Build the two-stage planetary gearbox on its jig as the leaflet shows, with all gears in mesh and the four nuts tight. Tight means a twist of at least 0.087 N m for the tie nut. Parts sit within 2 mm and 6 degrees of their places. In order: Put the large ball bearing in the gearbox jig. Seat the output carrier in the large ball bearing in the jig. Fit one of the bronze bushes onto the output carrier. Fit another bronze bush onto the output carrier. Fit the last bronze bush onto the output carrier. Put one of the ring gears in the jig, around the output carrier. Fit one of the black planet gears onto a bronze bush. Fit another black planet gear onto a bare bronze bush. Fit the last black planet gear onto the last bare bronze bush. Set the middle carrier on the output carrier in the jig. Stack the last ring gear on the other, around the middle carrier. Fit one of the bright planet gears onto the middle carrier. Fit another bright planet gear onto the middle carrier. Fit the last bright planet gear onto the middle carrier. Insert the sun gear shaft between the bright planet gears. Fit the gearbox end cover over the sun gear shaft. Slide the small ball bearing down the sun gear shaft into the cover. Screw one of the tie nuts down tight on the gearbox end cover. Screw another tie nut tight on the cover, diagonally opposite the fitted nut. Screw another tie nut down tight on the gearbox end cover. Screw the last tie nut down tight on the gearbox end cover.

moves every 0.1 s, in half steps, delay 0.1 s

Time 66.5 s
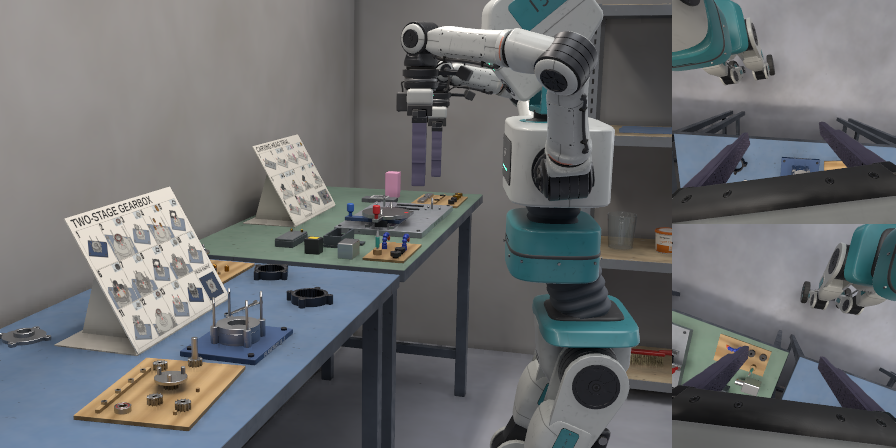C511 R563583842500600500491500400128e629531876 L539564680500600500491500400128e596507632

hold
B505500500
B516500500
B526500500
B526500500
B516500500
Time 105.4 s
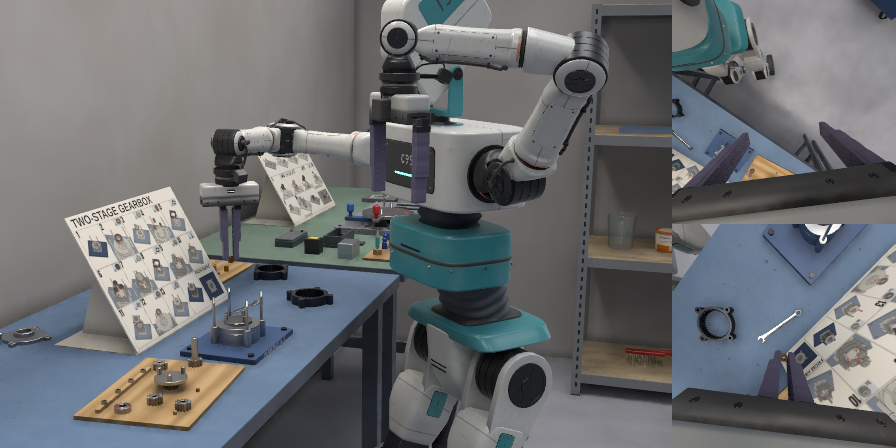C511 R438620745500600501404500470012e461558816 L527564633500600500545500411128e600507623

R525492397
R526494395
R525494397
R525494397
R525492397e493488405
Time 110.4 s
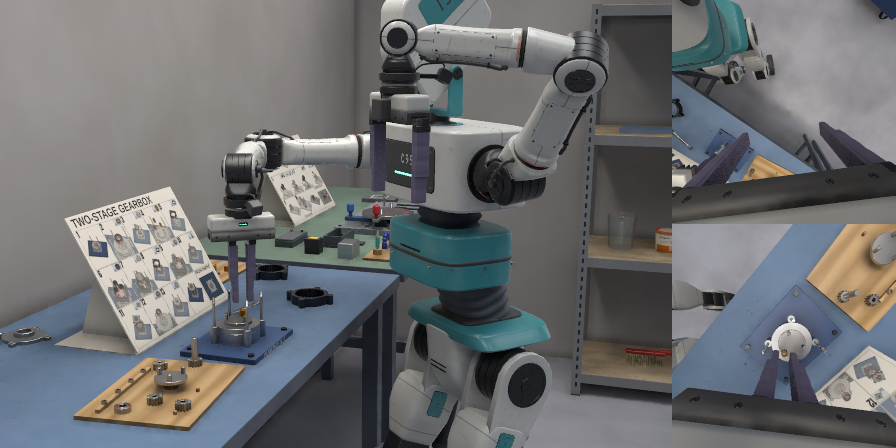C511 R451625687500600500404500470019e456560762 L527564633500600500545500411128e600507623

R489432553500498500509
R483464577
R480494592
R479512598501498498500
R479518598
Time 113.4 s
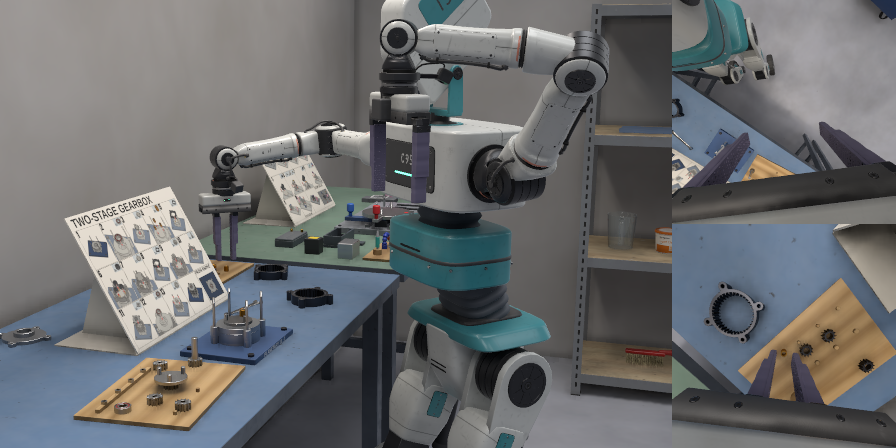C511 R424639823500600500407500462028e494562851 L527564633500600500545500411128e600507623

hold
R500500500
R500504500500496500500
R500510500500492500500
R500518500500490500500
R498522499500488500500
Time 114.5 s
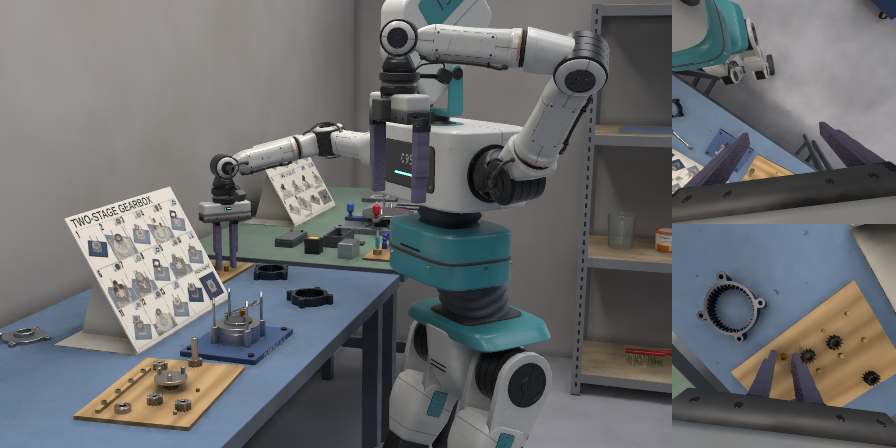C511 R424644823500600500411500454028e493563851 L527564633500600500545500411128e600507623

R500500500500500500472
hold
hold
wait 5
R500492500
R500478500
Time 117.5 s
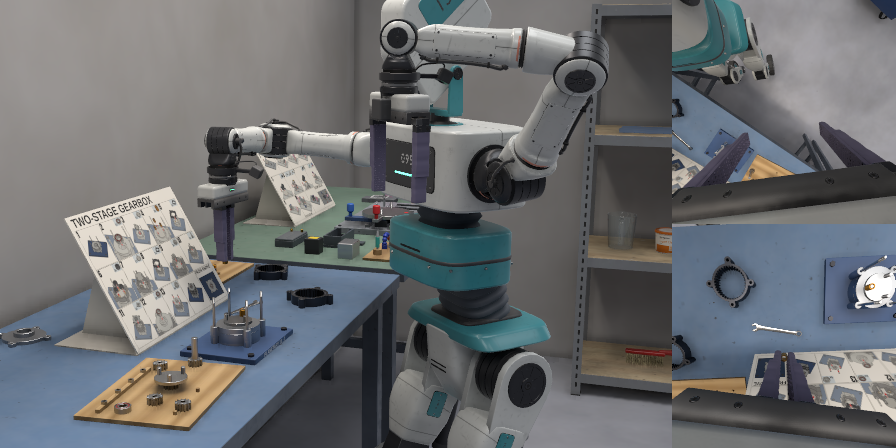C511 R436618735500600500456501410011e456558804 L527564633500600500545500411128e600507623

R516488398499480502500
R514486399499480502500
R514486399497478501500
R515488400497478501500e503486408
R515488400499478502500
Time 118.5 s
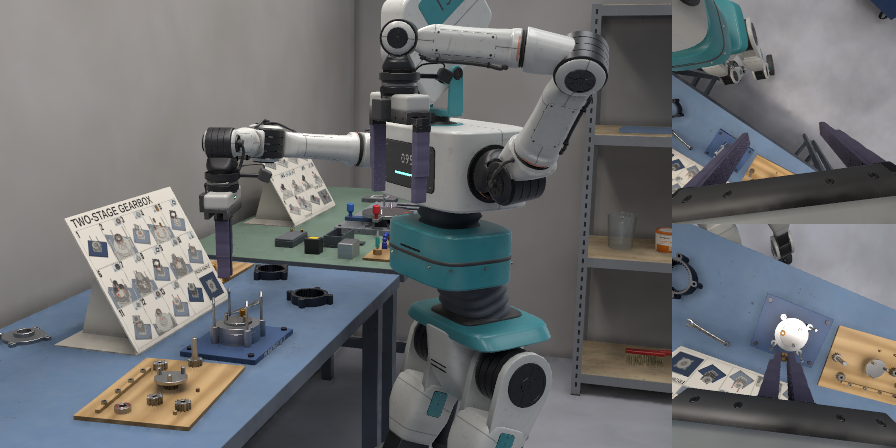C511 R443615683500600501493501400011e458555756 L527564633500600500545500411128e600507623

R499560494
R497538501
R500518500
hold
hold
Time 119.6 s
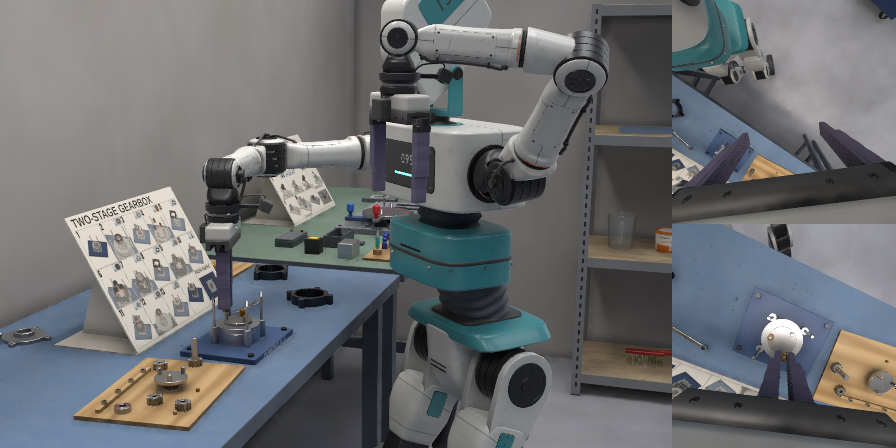C511 R444629680500600500495500400011e459562754 L527564633500600500545500411128e600507623

R500508500
hold
hold
hold
R500496500
R502490501
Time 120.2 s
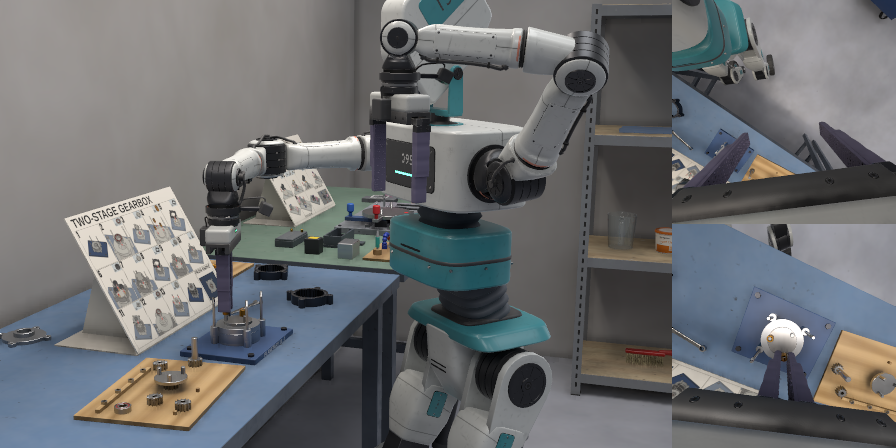C511 R444630680500600500495500400011e459562754 L527564633500600500545500411128e600507623

R502492501
R500500500
R500508500
R501510498
R500506500
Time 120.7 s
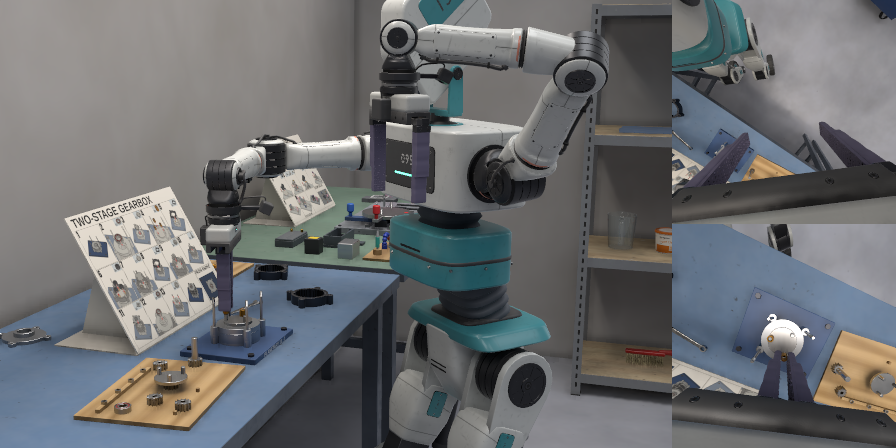C511 R444630680500600500495500400011e459562754 L527564633500600500545500411128e600507623

hold
hold
hold
R500506500
R500510500
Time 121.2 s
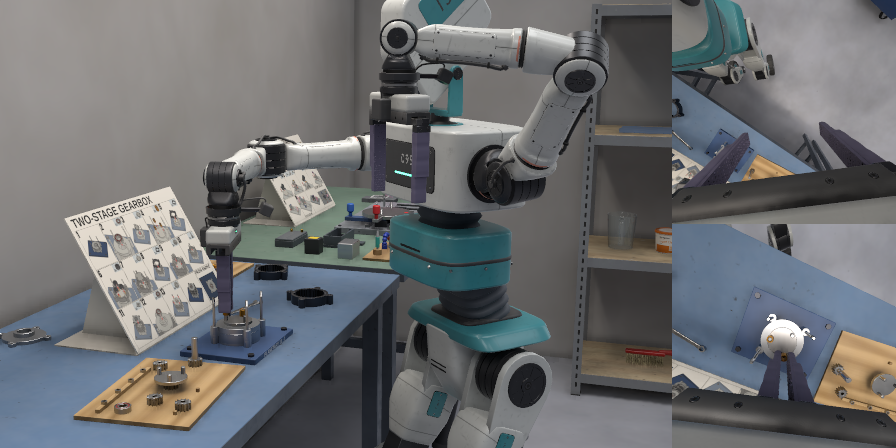C511 R444630680500600500495500400011e459562754 L527564633500600500545500411128e600507623

R500512500
R500512500500500500510
R500508500500500500507
hold
hold
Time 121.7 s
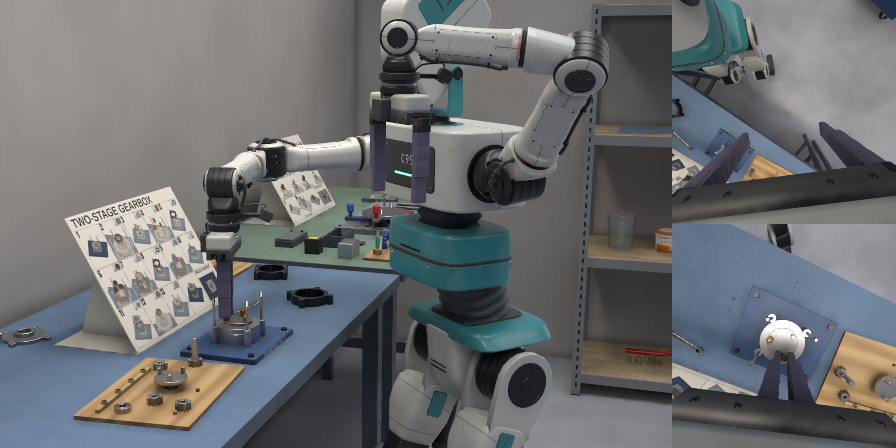C511 R444633680500600500495500400011e459564754 L527564633500600500545500411128e600507623

hold
hold
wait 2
R499486502
R499470502
R499444502
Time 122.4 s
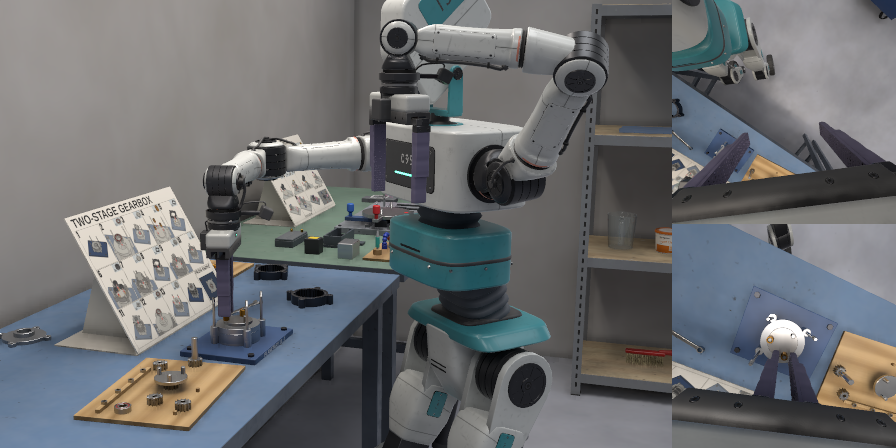C511 R444630680500600500495500400018e459562754 L527564633500600500545500411128e600507623

R498424506500500500509
R494418527500504500500
R491426554500508500500
R485452578501514498500
R481478595501518498500
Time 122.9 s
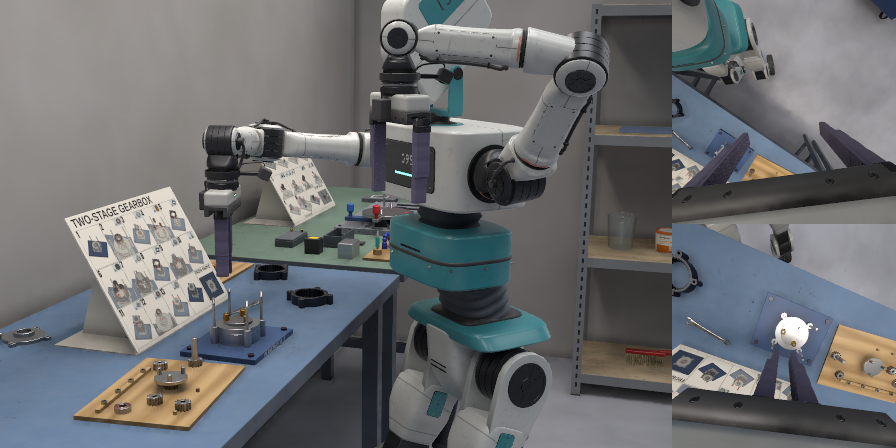C511 R442611691499600499489499401027e456553765 L527564633500600500545500411128e600507623

R478494603501518498500
R478498603501518498500
R480500604501518498500
R480502604503518499500
R478502603503518499500
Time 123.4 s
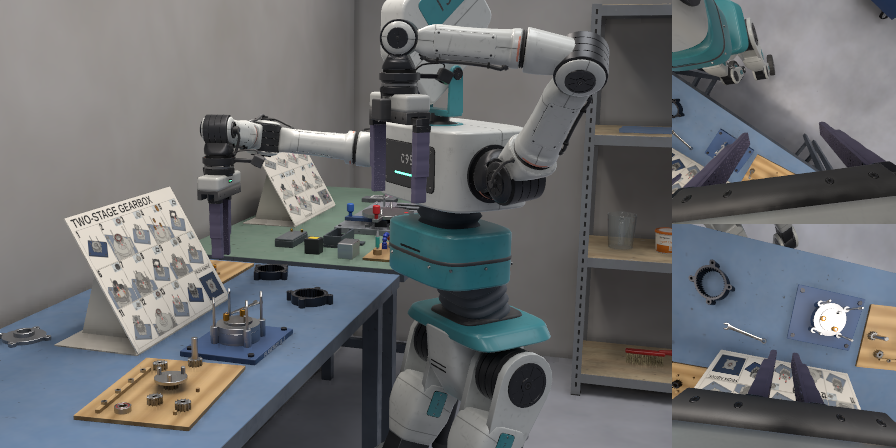C511 R436610719500600499472499404027e454554792 L527564633500600500545500411128e600507623

R479500601501518498500
R480500604501518498500e521498585
R480500604502516501500
R479500601500516500500
R479500601501518498500
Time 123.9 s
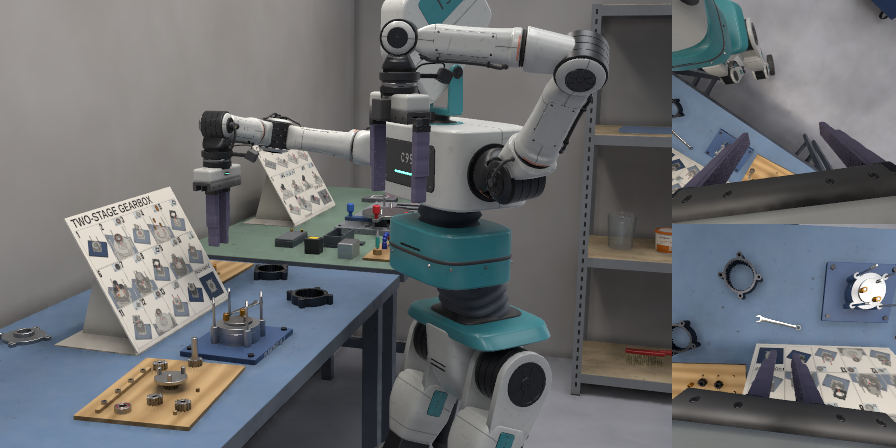C511 R431610748499600499456499410027e461556816 L527564633500600500545500411128e600506623

R478500603501518498500
R478500603503518499500
R481498602502518501500
R481498602500518500500
R478500603500518500500
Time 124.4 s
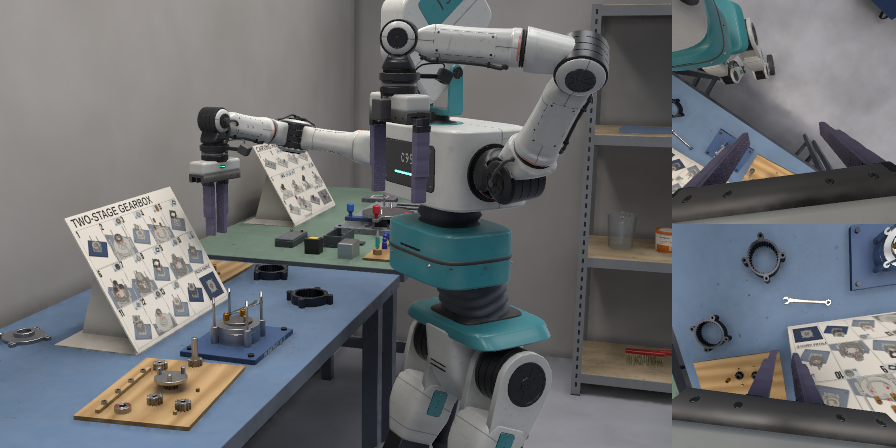C511 R425610776500600499441499419027e472558834 L527564633500600500545500411128e600506623

R478500603503518499500
R479500601503516499500
R479500601502518501500
R478502603500518500500
R479504601500518500500
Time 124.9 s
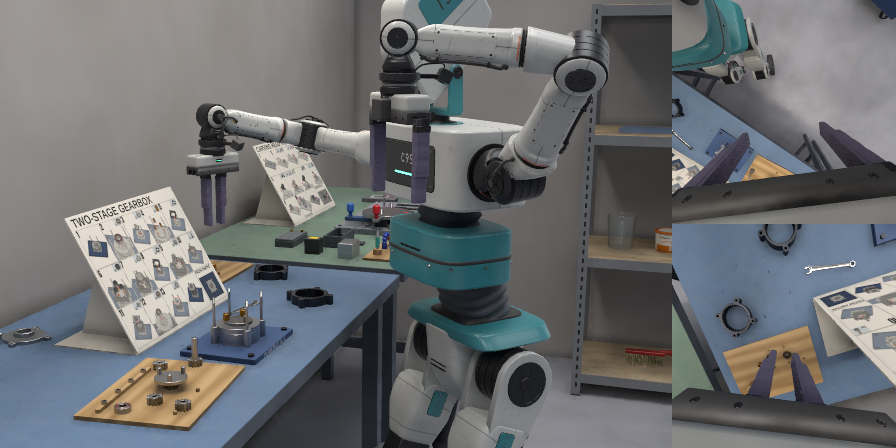C511 R420610802500600500430500429027e480559842 L527564633500600500545500411128e600506623

R480520597502520501500
R481540588502518501500
R487566568502512501500
R491586542
R495592518
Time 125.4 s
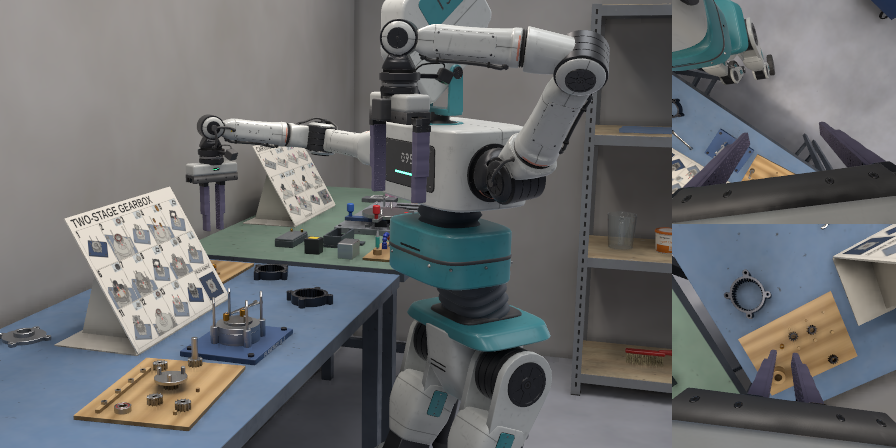C511 R416621825500600500420500440027e487561847 L527564633500600500545500411128e600506623

R498584506
R500562500500500500500
R498538499
R500516500
R500504500
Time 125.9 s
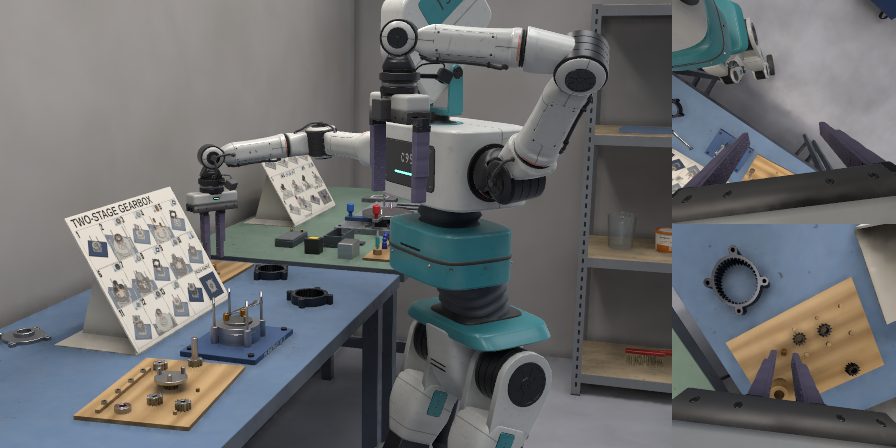C511 R416639826500600500420500440027e487563847 L527564633500600500545500411128e600506623

hold
hold
R500506500
R501514498
R501520498
R500522500
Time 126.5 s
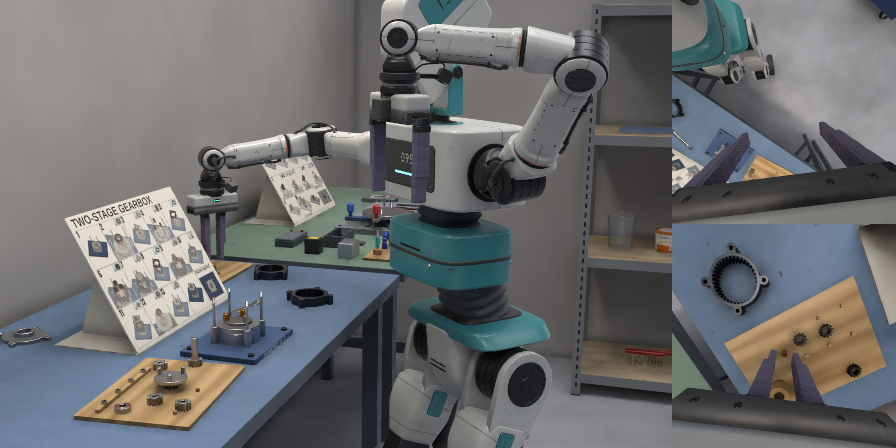C511 R416641826500600500420500440027e487563847 L527564633500600500545500411128e600506623

R498518499
R500512500
R500506500
hold
hold
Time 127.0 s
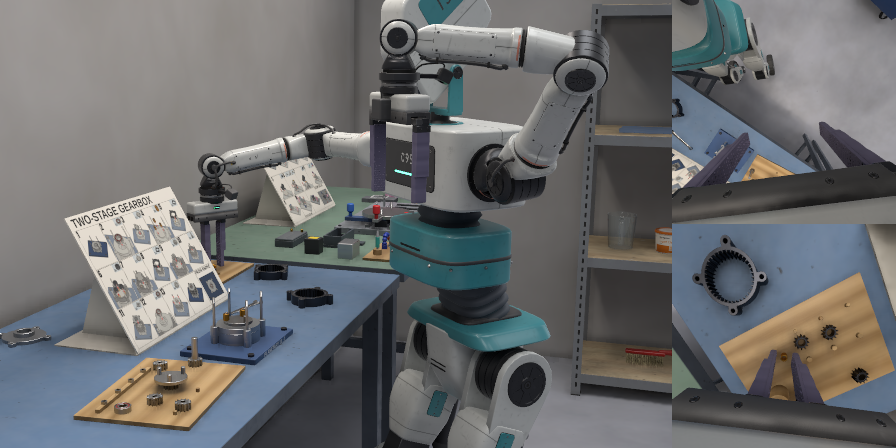C511 R416644826500600500420500440027e487564847 L527564633500600500545500411128e600506623

R500500500500500500472
hold
hold
hold
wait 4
R500490500
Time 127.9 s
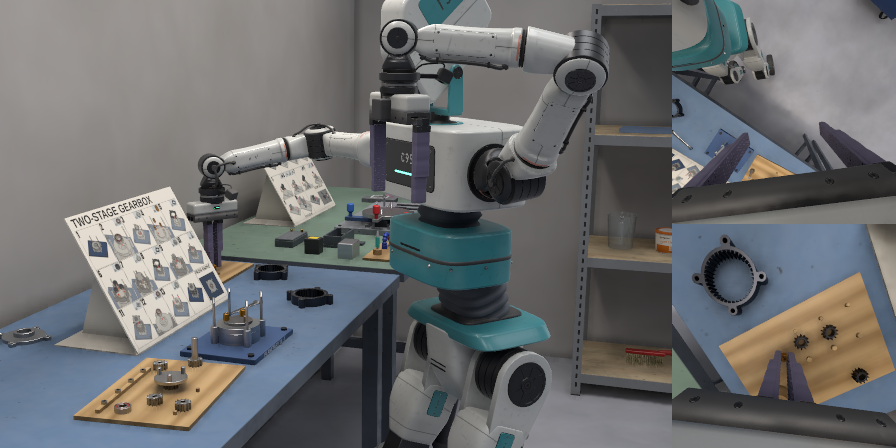C511 R416644826500600500420500440011e487564847 L527564633500600500545500411128e600506623

R500476500
R500458500
R501442498
R503422492
R506412480
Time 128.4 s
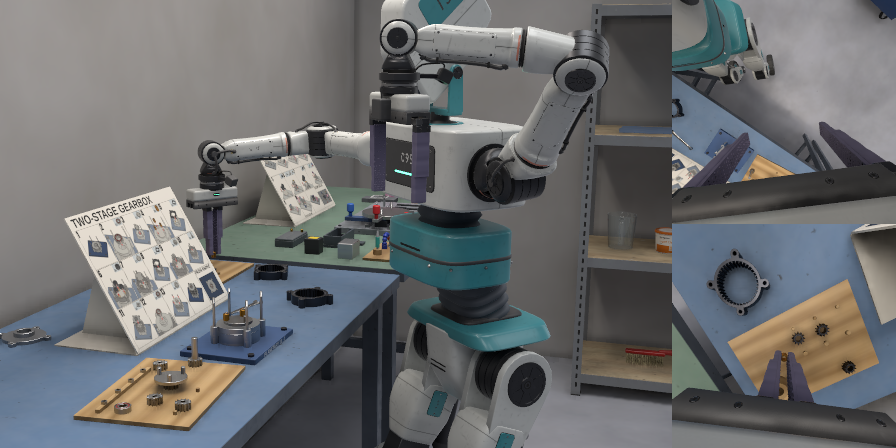C511 R416631825500600500420500440011e488562848 L527564633500600500545500411128e600506623

R512420456
R519438431
R524464413
R526488402
R527498400
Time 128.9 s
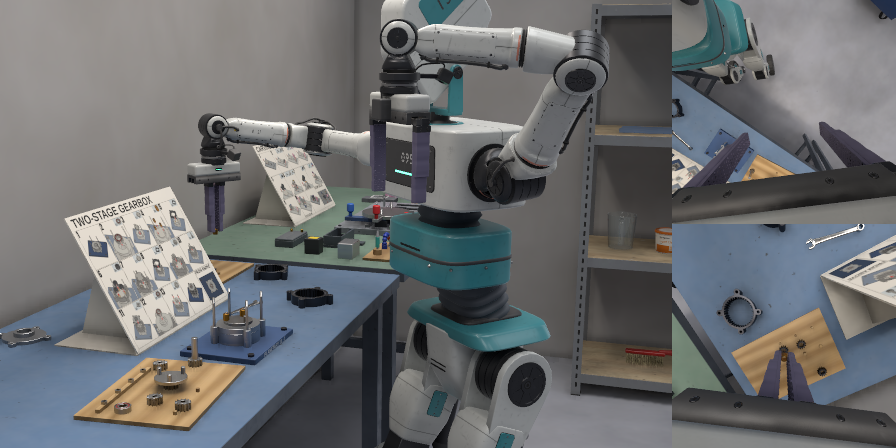C511 R421617806499600501420500440011e484561845 L527564633500600500545500411128e600506623

R528502399
R528502399e466496471 Le500500500
R527500400
R525500399
R528502399
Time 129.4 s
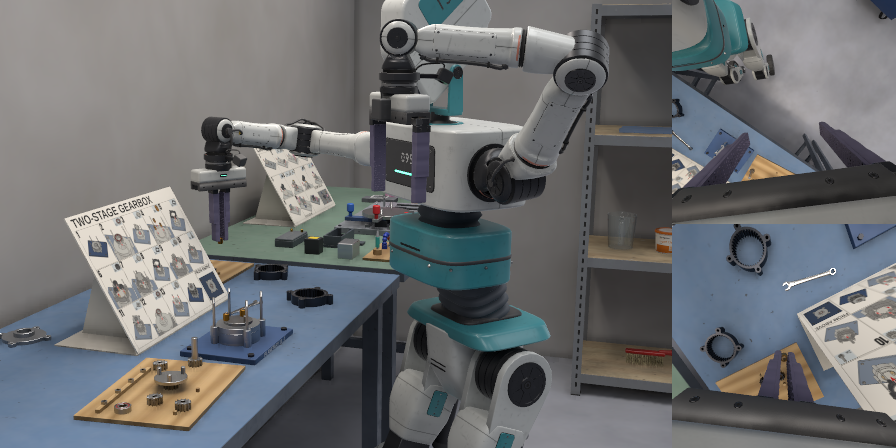C511 R428617778500600500420500440011e474561836 L527564633500600500545500411128e600506623

R527500400
R527500400
R527500400
R527500400e458496432
R525502399e461494424
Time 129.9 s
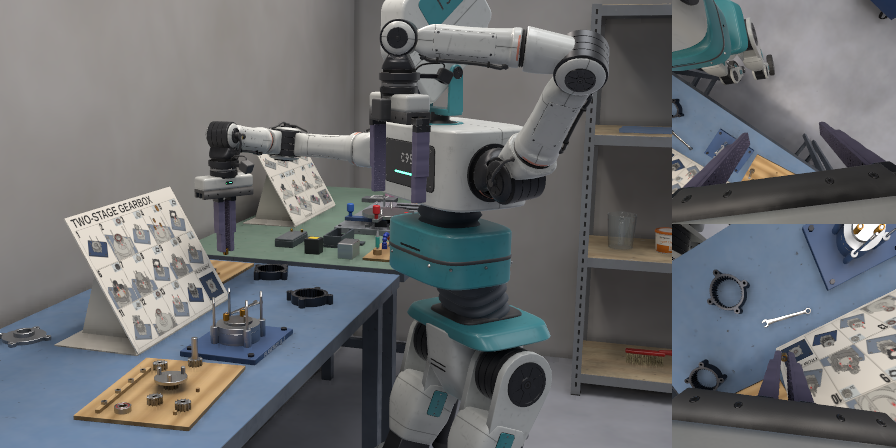C511 R435617750500600500420500440011e462561819 L527564633500600500545500411128e600506623

R525502399e466494420 Le501500498
R527500400
R527498400
R527500400
R527502400
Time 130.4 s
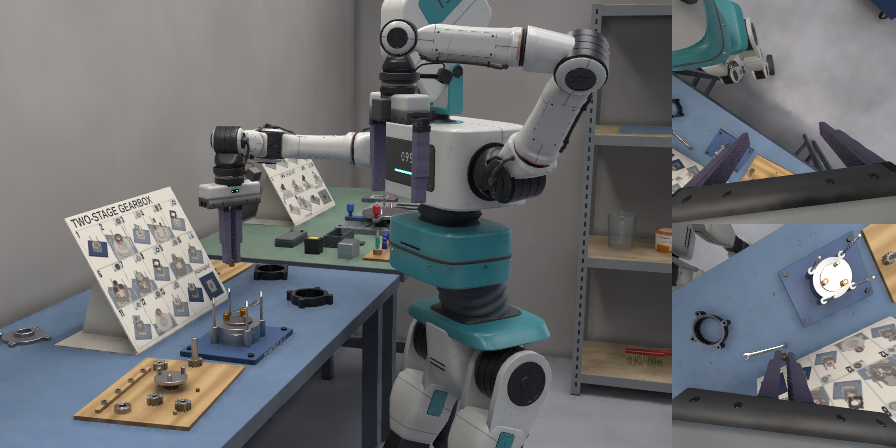C511 R442617722500600500420500440011e454560796 L527564633500600500545500411128e600506623

R525500399
R525500399
R527500400
R528500399
R528500399
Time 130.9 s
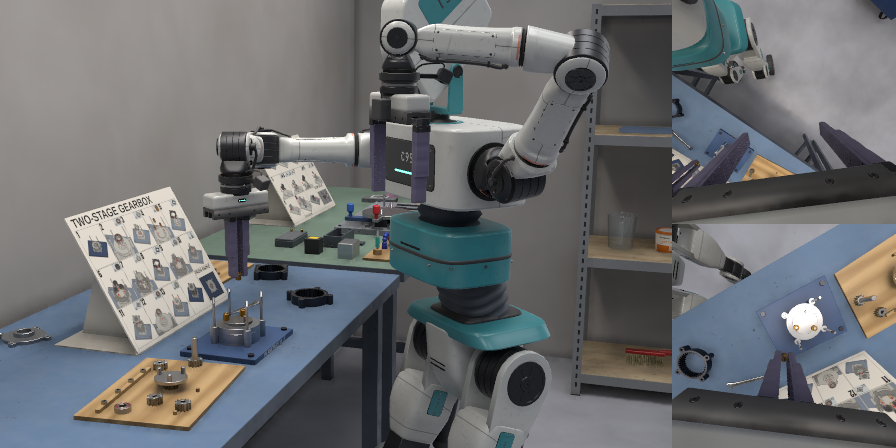C511 R449617695500600501420501440011e454560768 L527564633500600500545500411128e600506623

R525506404
R519528424
R512548448
R506546476
R500532493
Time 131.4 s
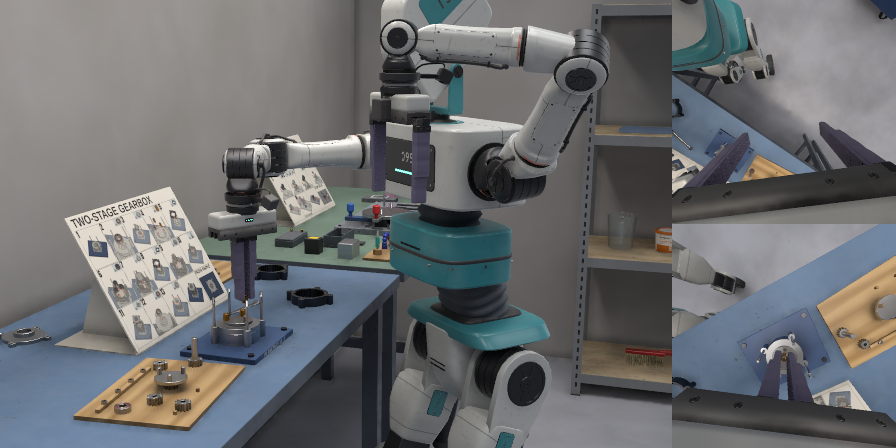C511 R454625677500600500420500440011e460563751 L527564633500600500545500411128e600506623

R499518502
hold
R500500500
hold
R500500500
R500504500
R500508500
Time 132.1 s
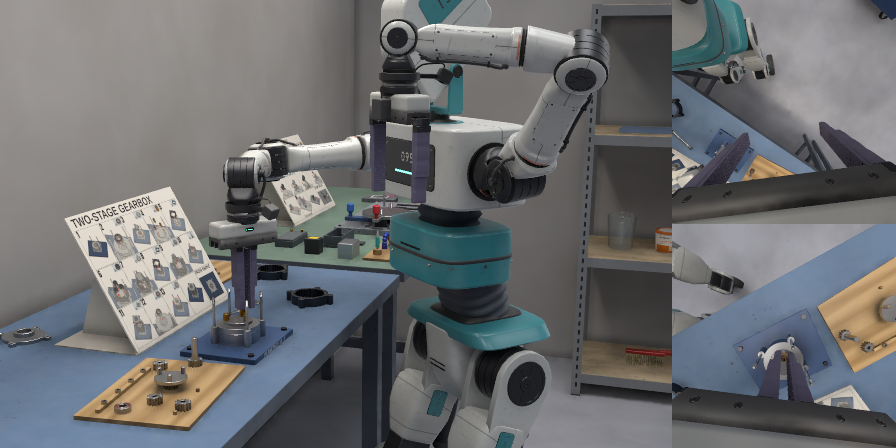C511 R454628677500600500420500440011e459564752 L527564633500600500545500411128e600506623

R500508500
R500508500
R500508500
R500508500
hold
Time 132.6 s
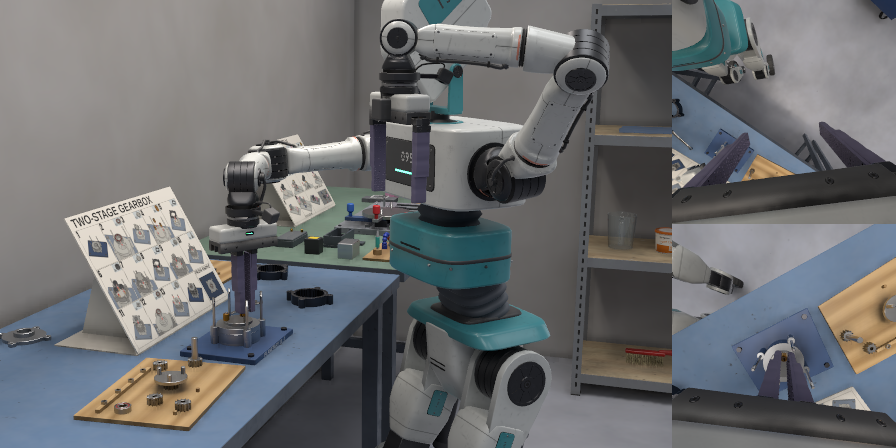C511 R454630677500600500420500440011e460565752 L527564633500600500545500411128e600506623

hold
hold
R500506500
R500510500
R498512499
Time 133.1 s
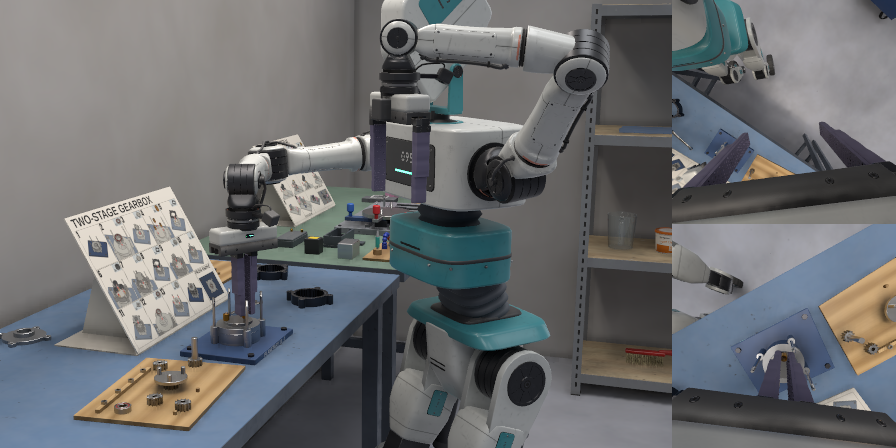C511 R454631677500600500420500440011e460566752 L527564633500600500545500411128e600506623

R498512499500500500510
R500508500500500500508
hold
hold
hold
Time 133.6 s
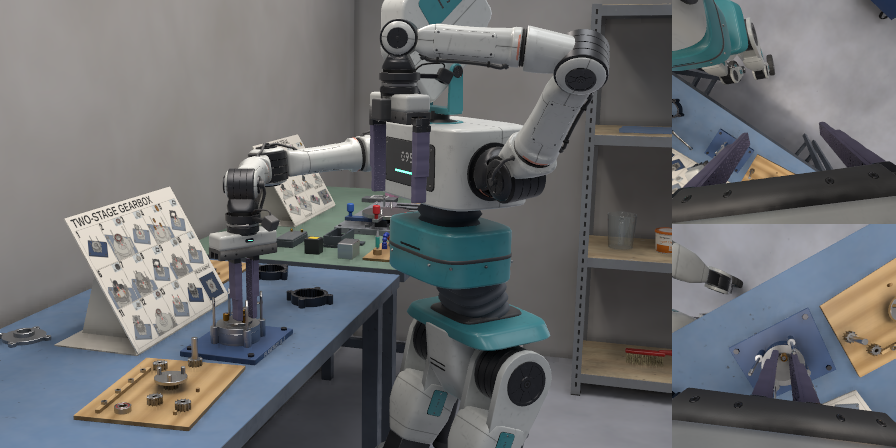C511 R454633677500600500420500440021e460567752 L527564633500600500545500411128e600506623

hold
hold
hold
R500488500
R500472500
R499446502
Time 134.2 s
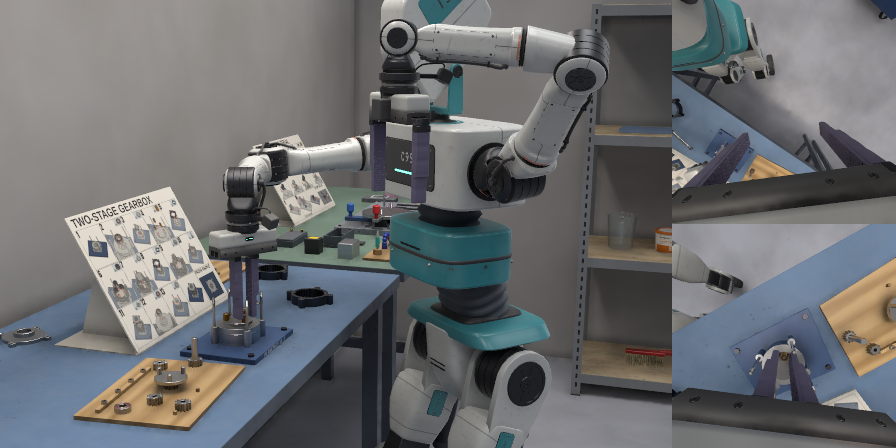C511 R454631677500600500420500440019e460566752 L527564633500600500545500411128e600506623

R500426507
R500422529500494500500
R499432557500490500540
R498464583500486500540
R499496597501482498540
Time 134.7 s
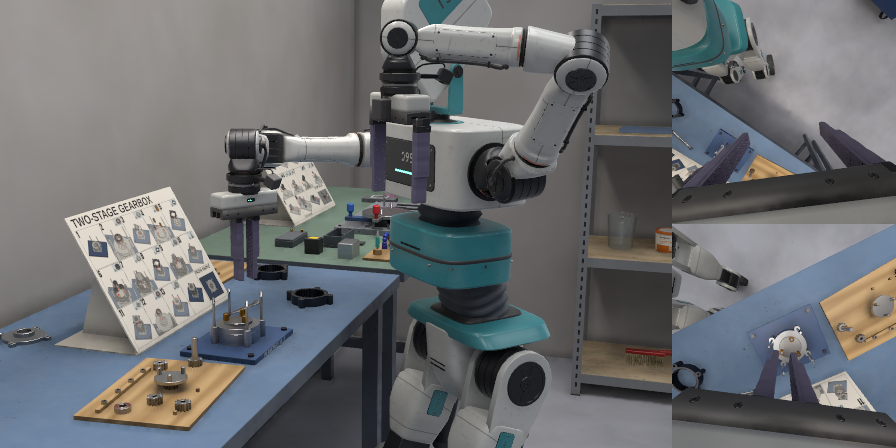C511 R454613688499600499425499434019e456557763 L527564633500600500545500411128e600506623

R500514603503482499540
R500518603503482499540
R500520603501482498540
R499520604501482498538
R500520605503482499500
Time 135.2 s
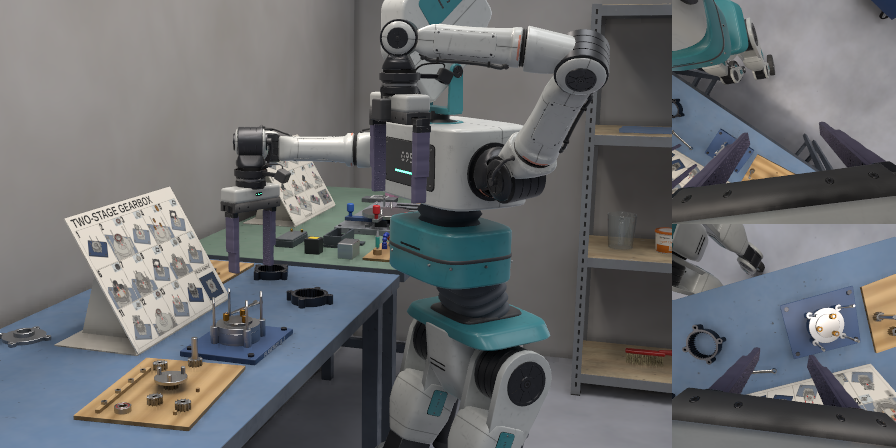C511 R454617713499600499436498423098e453560785 L527564633500600500545500411128e600506623

R500518603503482499500
R500520603502482497500
R500520603502482497500
R500518603503482499500
R500518603502482501500
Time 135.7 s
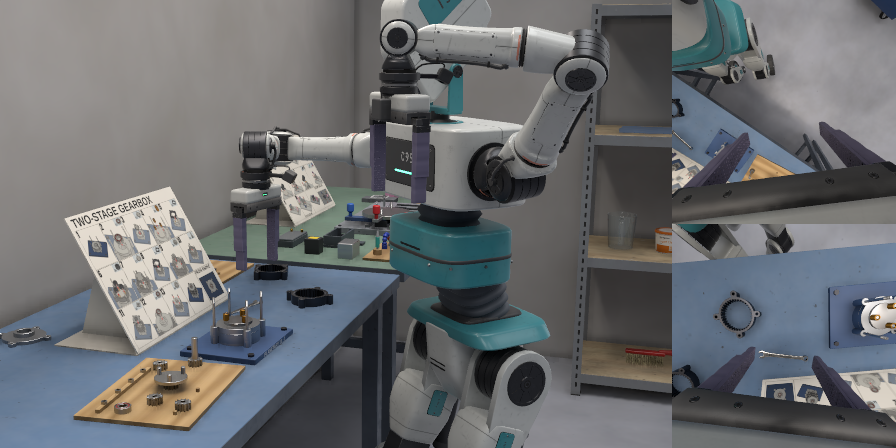C511 R454622742500600499450499413105e459564814 L527564633500600500545500411128e600506623

R500518603501482498500
R500518603501482498500
R498518602503482499500
R499518600503482499500
R501518601500482500500
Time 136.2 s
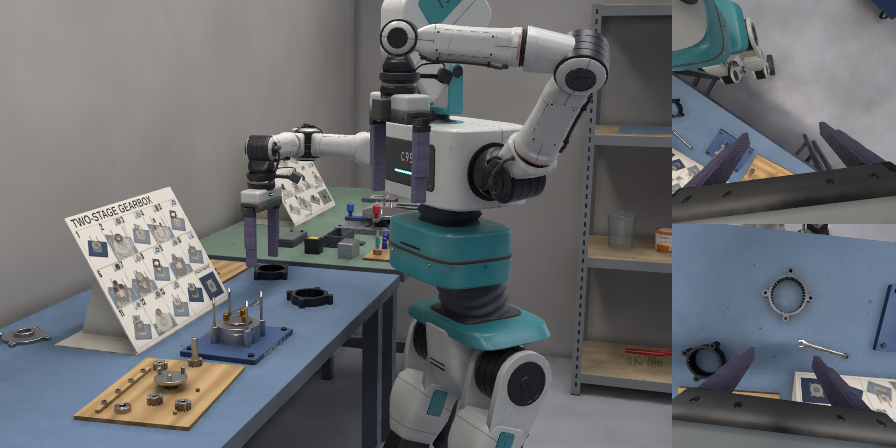C511 R454627770500600500466500406105e477563839 L527564633500600500545500411128e600506623

R500518603500482500500
R500516603503482499500e583488552
R498516602503482499500e580490543
R498516602500482500500e581490534
R499518600500482500500e575492528
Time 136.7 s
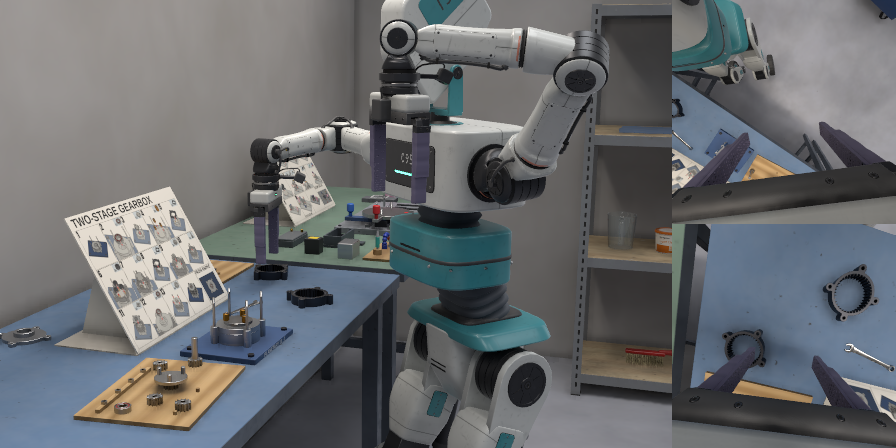C511 R454632801500600499485499401105e505559856 L527564633500600500545500411128e600506623

R501520594502482501500
R499520578502486501500
R499524549503492499500
R500524519
R501516503
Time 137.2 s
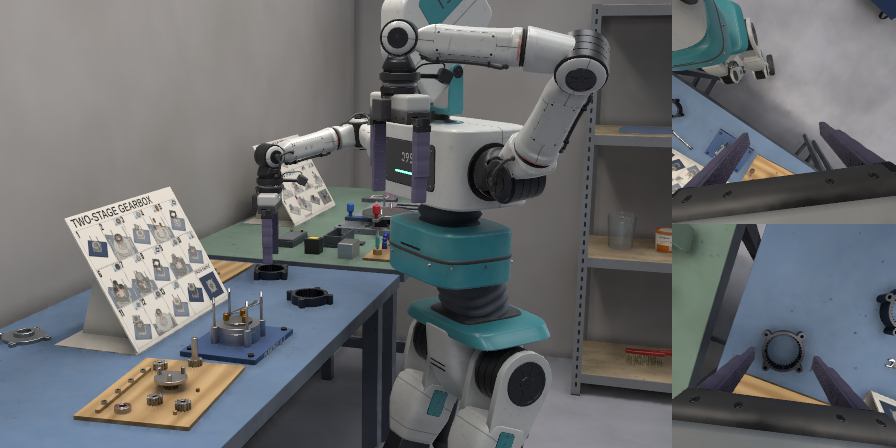C511 R454638818500600500495500400105e516558859 L527564633500600500545500411128e600506623

R500504500
hold
hold
R501510498
R501522498
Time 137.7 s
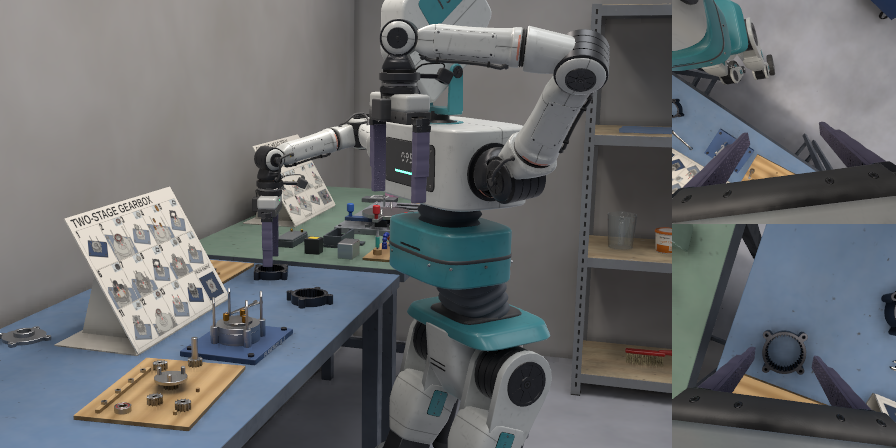C511 R454639818500600500495500400105e516557859 L527564633500600500545500411128e600506623

R500530500
R497532501
R500526500
R500516500
R500508500
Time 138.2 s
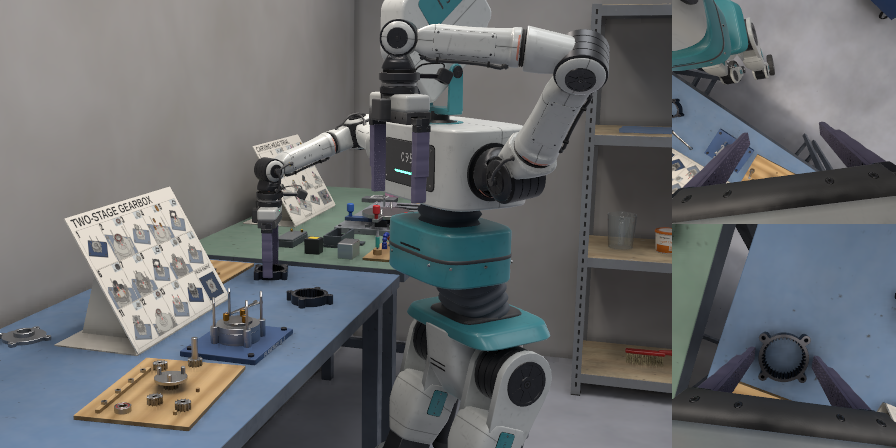C511 R454646818500600500495500400105e514557859 L527564633500600500545500411128e600506623

hold
hold
R500500500499500502460
R500500500499500502460
R500500500500500500460
hold
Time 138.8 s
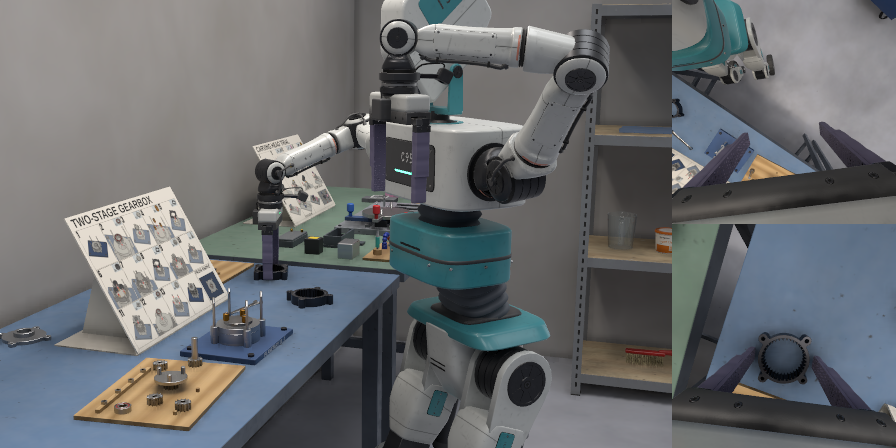C511 R454647818499600500495500400105e514557859 L527564633500600500545500411128e600506623

R500498500500500500460
R500498500500500500460
R500498500500500500490
R500498500500500500490
R500498500500500500490
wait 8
R501488498
R501474498
